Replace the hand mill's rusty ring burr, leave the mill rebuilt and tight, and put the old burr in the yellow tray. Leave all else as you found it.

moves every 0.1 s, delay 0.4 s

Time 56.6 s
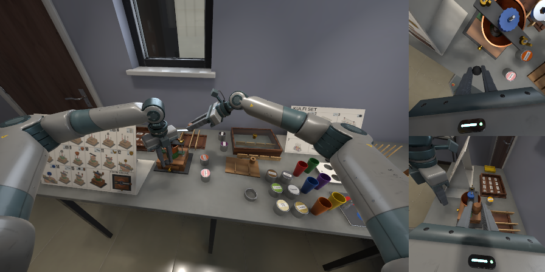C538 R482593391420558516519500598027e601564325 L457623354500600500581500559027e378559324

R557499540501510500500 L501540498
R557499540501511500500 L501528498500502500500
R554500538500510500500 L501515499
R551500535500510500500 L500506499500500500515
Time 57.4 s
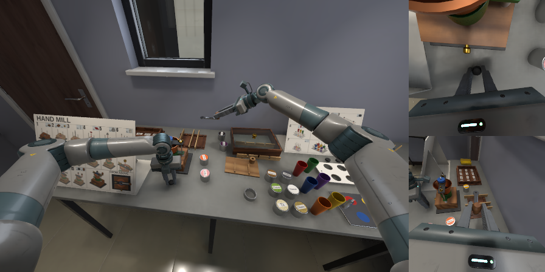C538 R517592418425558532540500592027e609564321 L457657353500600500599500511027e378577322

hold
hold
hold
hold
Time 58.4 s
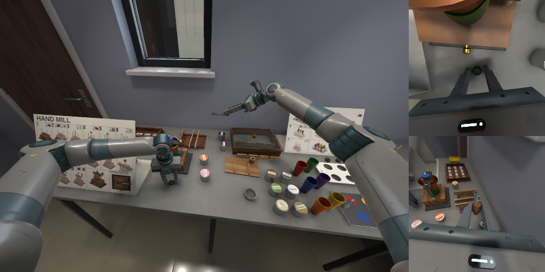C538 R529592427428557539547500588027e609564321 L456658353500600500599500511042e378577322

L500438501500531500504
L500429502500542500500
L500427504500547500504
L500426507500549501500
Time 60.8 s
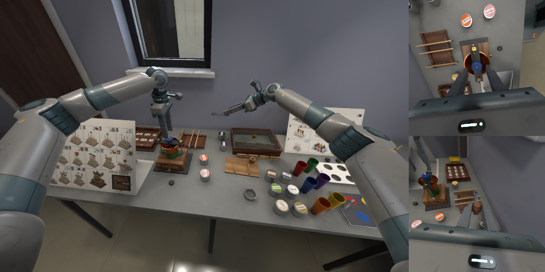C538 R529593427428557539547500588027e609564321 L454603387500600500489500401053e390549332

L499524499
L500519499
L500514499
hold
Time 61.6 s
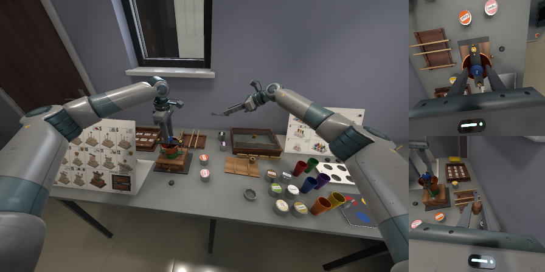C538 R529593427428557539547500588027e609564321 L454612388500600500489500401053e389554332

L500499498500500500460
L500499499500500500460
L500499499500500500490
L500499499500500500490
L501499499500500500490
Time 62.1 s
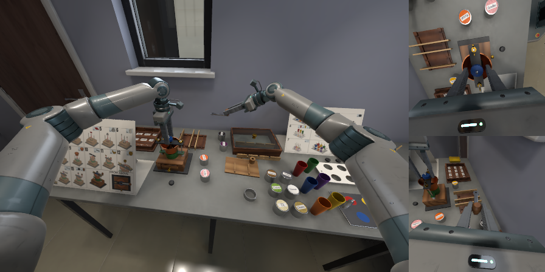C538 R529593427428557539547500588027e609564321 L454613388500600500489500401051e389554332

hold
hold
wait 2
L500493498
L500486498
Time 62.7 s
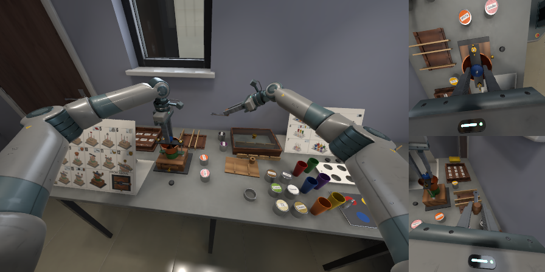C538 R529593427428557539547500588027e609564321 L454613388500600500489500401037e389554332

L500479499
L500474499e503485501
L500466499
L503460498
L520460496
L539465492
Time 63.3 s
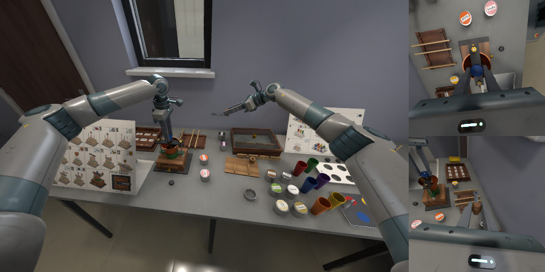C538 R529593427428557539547500588027e609564321 L454609388500600500489500401037e390553332

L557475489
L566485488e548489518
L570492488
L571496487
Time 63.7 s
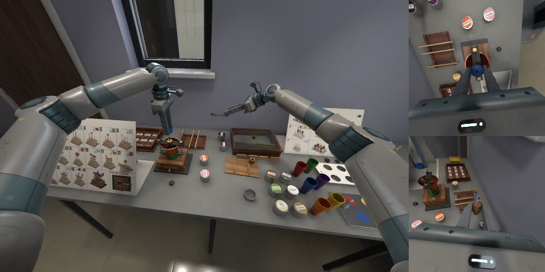C538 R530593427428557539547500588027e609564321 L457598387501600500489500401037e391547333

L570503487
L568510487
L563523488
L557536489e546518509
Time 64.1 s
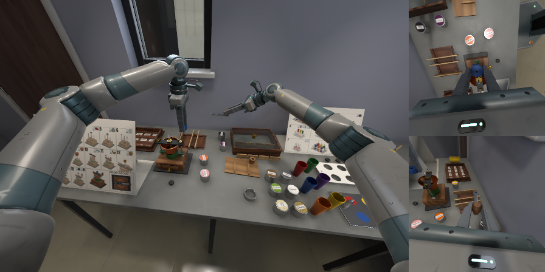C538 R529593427428557539547500588027e609564321 L477592384500600499489499401037e405542338

L548549491
L539556493
L529563494
L521566495
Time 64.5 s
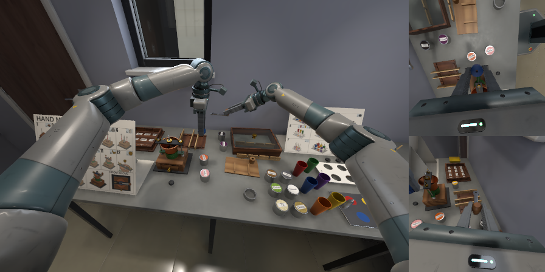C538 R529593427428557539547500588027e609564321 L499596381500600499489499401037e422543343

L515568496e515539500
L511569497
L507570497
L504570497
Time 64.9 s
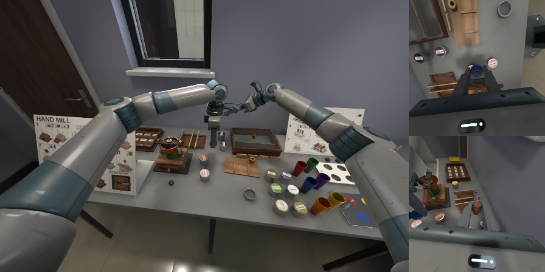C538 R529593427428557539547500588027e609564321 L511615379500600499489499401037e433552345

L501564498
L500555499
L500541499
L499528498e505514497
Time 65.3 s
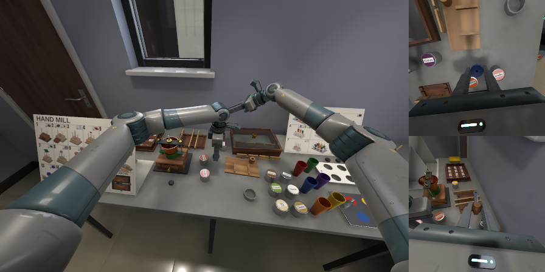C538 R529593427428557539547500588027e609564321 L515638378500600499489499401037e437565344

L500515498e505506499
L499506499501500500515e502503499
hold
hold
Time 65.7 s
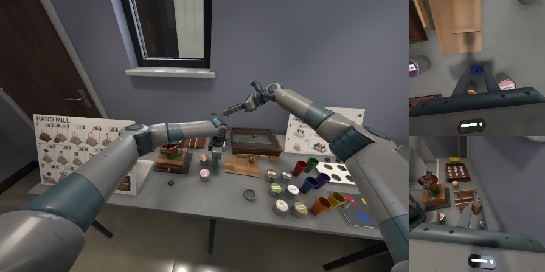C538 R529593427428557539547500588027e609564321 L515656378500600499489499401037e439576343

L499499499
hold
hold
hold
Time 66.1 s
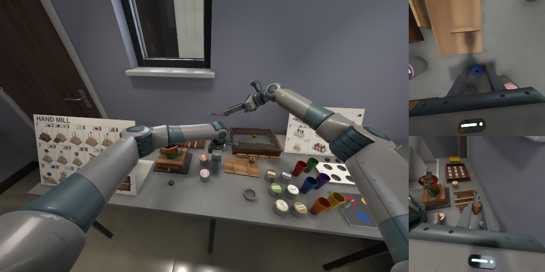C538 R529593427428557539547500588027e609564321 L515658378500600500489500401052e439578342

hold
L498499499
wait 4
L499489499
L499479499
L500467500
L499459499
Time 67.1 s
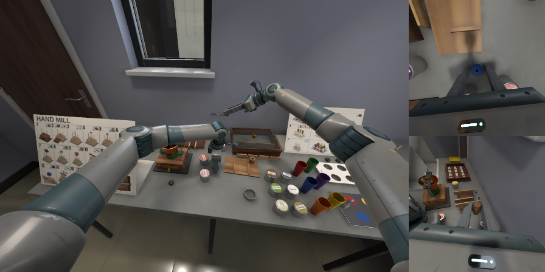C538 R529593427428557539547500588027e609564321 L515658378500600500489500401052e439578342

L499447499500497500500
L497437499500494500497e497464505
L495431500500492500500
L492428500499491500496
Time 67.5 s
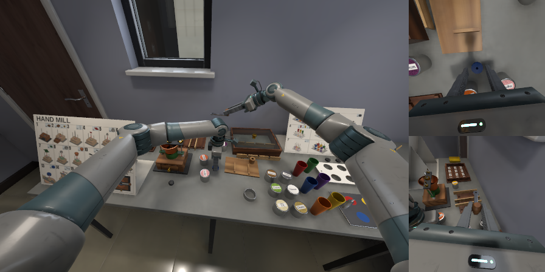C538 R529593427428557539547500588027e609564321 L515652378500600500489500401052e438575343

L488428500499490500500
L483429501499490500496
L475432503500490500500
L467437504500491500500e478464497
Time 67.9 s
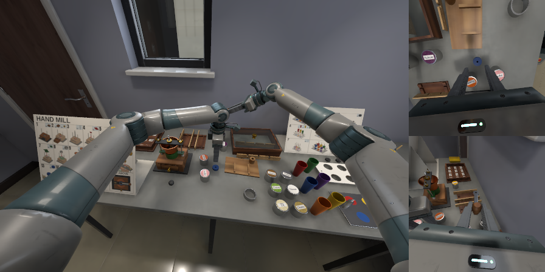C538 R529593427428557539547500588027e609564321 L514632378500600501495501400045e436565344

L455448506500491500500
L444460508499491500500
L436476510499490500500
L431489511499490501500
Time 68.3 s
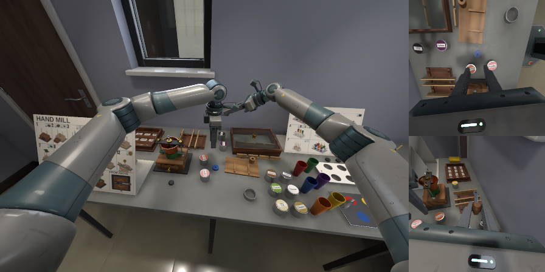C538 R529593427428557539547500588027e609564321 L509610379500600500506500400041e432553345

L431499510500491501500
L435505509500491501500
L450510507500493500500e465507489
L466513505500495500500
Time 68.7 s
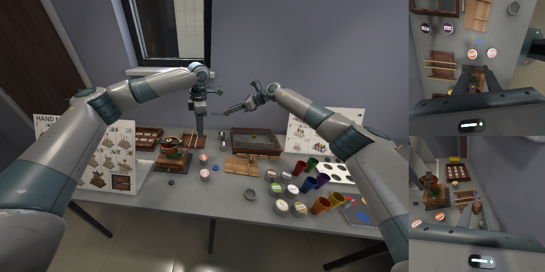C538 R529592427428557539547500588027e609563321 L491597382501600500517500401041e419544342

L481511502500497500500
L490508500
hold
L498501499
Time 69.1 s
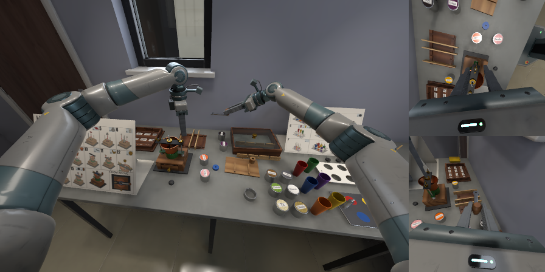C538 R529592427428557539547500588027e609563321 L472599386501600500526500403041e404546338

hold
hold
L500510498
L501521498
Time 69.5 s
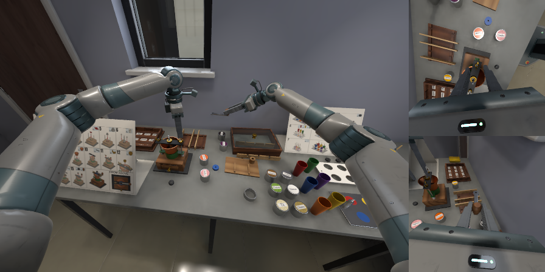C538 R529592427428557539547500588027e609563321 L468602386500600500528500404041e400548337

L500530498
L500531499
L500526499
L500518499
L500510498
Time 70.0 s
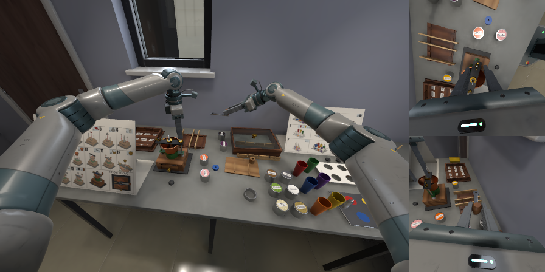C538 R529592427428557539547500588027e609564321 L468605386500600500528500404041e399549337

hold
hold
hold
L500499499500500500460
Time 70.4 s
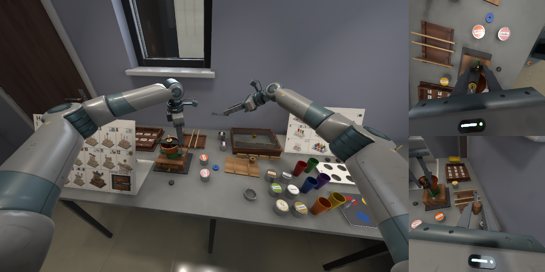C538 R529592427428557539547500588027e609563321 L468614386500600500528500404041e399554337

hold
hold
hold
hold
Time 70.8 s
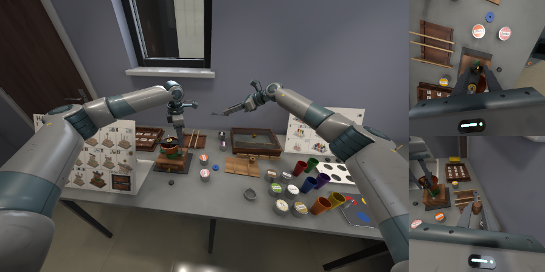C538 R529592427428557539547500588027e609563321 L468615386500600500528500404041e399555337

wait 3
L501499499
hold
hold
L501499499500478500500
L501499499500456500500e502498501
L501499499500438500500
L501499499500431500500
L501499499500429500500
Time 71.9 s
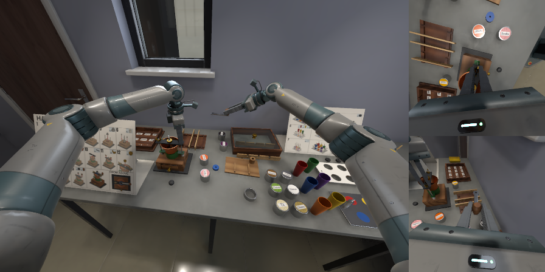C538 R529592427428557539547500588027e609563321 L468615386500600500528500404013e399555337

L501499499500429500500
L501499499500430500500e504501502
L501499499500430500500
L501499499500429500500
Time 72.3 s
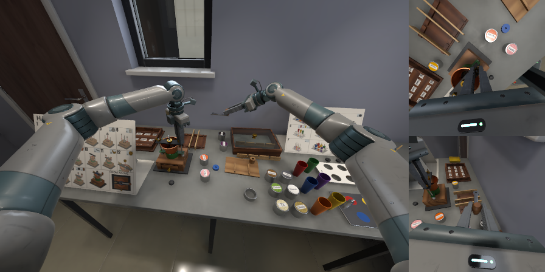C538 R529592427428557539547500588027e609563321 L469615386500600500574500433013e399554337

L501499499500429500500
L501499499500429500500e504500502
L501499499500430500500
L501499499500430500500
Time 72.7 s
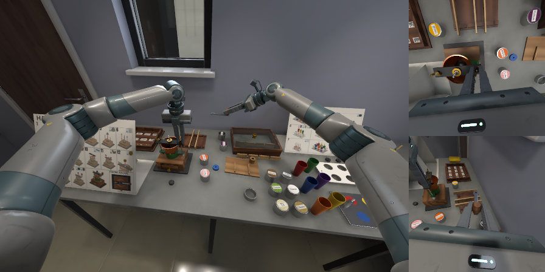C538 R529592427428557539547500588027e609563321 L469615386500600500600500505013e399555337

L501499499500430500500
L501499499500429500500
L501499499500433500500e503502501
L501499499500451500500
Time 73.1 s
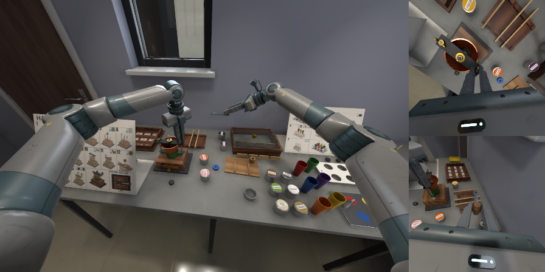C538 R529592427428557539547500588027e609563321 L469615386500600500567500574013e399555337

L501499499500472500500
hold
hold
hold
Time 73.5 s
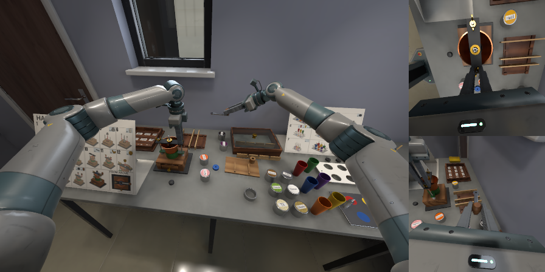C538 R529592427428557539547500588027e609563321 L468615386500600500495500600013e399556337

hold
L501499499500501500525
hold
hold
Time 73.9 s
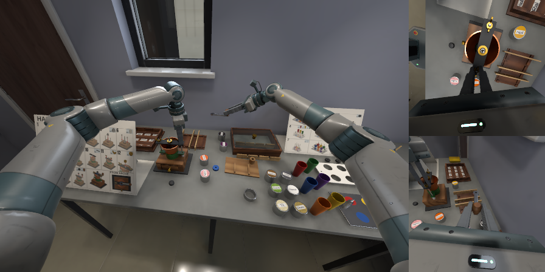C538 R529593427428557539547500588027e609564321 L468616386500600500471500596013e399556337

hold
L500498498500513500500
L500498498500535500500
L500499498500556500500e502498501
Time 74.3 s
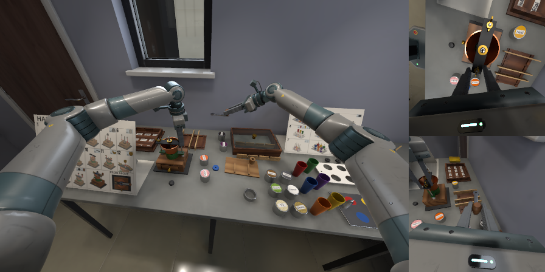C538 R529593427428557539547500588027e609564321 L469616386500600500471500596038e399556337

L500499499500569500500
L500499499500574500500
L500498499500576500500
L500498499500577500500e503501501
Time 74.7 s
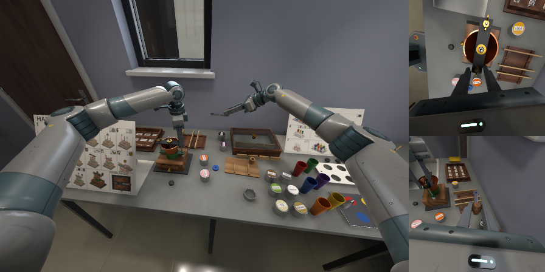C538 R529593427428557539547500588027e609564321 L469616386500600500484500599038e399556337

L500499499500577500500
L500499499500577500500
L500500498500576500500e502498501
L500499499500576500500
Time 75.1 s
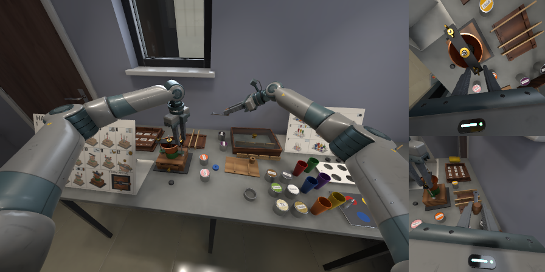C538 R529592427428557539547500588027e609563321 L469615386500600500559500581038e399555337

L500499499500576500500
L500498499500577500500
L500498499500577500500
L500499499500576500500e502499501
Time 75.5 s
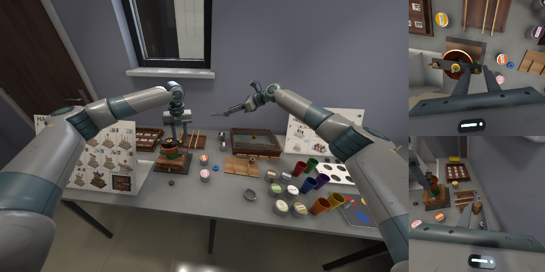C538 R529593427428557539547500588027e609564321 L469616386500600500600500508038e399556337

L500499498500576500500
L500499499500576500500
L500498499500577500500
L500499499501577500500e502499501
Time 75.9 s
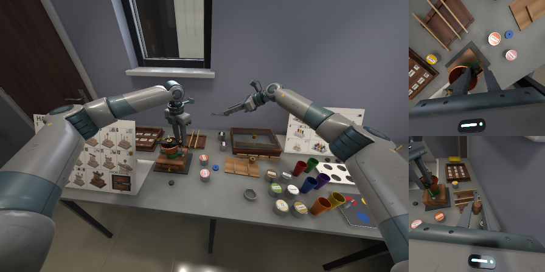C538 R529593427428557539547500588027e609564321 L469615386500600500571500430038e399555337

L500499499501577500500
L500499499500576500500
L500499499500576500500
L500499499500576500500e502500502
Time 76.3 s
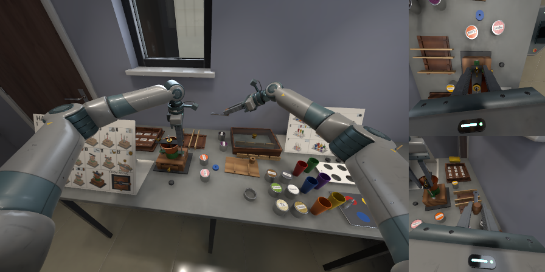C538 R529592427428557539547500588027e609563321 L469615386500600499494499400038e399555337

L500499499500576500500
L500499498500577500500
L500499498500577500500
L500499498500577500500e502500501
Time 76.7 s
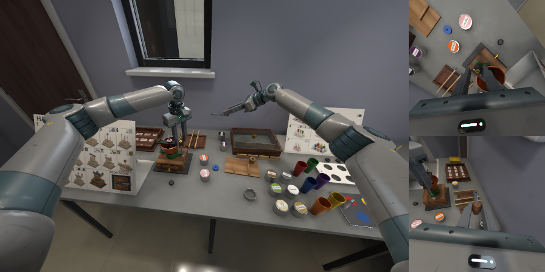C538 R529593427428557539547500588027e609564321 L469615386500600500421500439038e400555337

L500499499500569500500
L500499499500548500500
hold
hold
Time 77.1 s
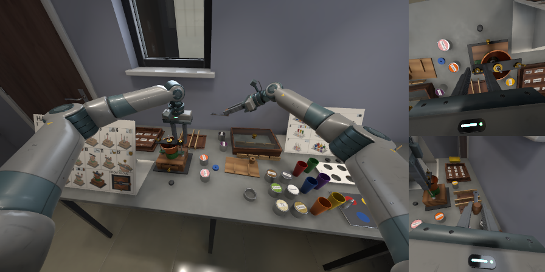C538 R529593427428557539547500588027e609564321 L469615386500600500402500520038e399555337

hold
hold
L500499499500500500462
hold
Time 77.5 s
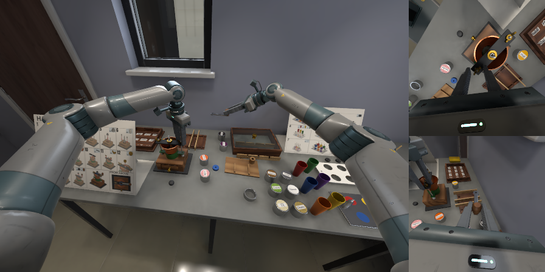C538 R529593427428557539547500588027e609564321 L469616386500600500432500573038e399554337

hold
hold
hold
L500499498500483499500
